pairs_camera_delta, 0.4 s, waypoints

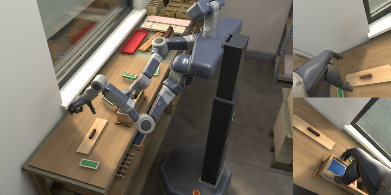R -129 54 1803, 1 76 65, -94 -21 26, 63, tips 15 8 124, 23 86 125, 6 85 125, -10 40 66, -21 39 60. L -337 77 1605, 1 77 64, 100 3 -5, 96, tips 15 11 123, 23 -101 126, 6 -106 126, -10 -40 66, -21 -39 60. Base. Camera 2117, -2 -77 -64

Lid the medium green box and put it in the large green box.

R: position x=+9 y=-66 z=-25 rotation rx=+0.0 ry=-0.2 rz=-0.1 grip=+1 thumb thumb_x=+0 thumb_y=+0 thumb_z=+0 index index_x=+0 index_y=+0 index_z=+0 middle middle_x=+0 middle_y=+0 middle_z=+0 ring ring_x=+0 ring_y=+0 ring_z=-1 little little_x=+0 little_y=+0 little_z=+0 | L: position x=+4 y=+17 z=-20 rotation rx=-0.3 ry=-9.7 rz=-7.8 grip=-22 thumb thumb_x=+0 thumb_y=-14 thumb_z=+2 index index_x=+0 index_y=+9 index_z=+0 middle middle_x=+0 middle_y=+16 middle_z=+0 ring ring_x=+0 ring_y=+0 ring_z=+0 little little_x=+0 little_y=+0 little_z=+0
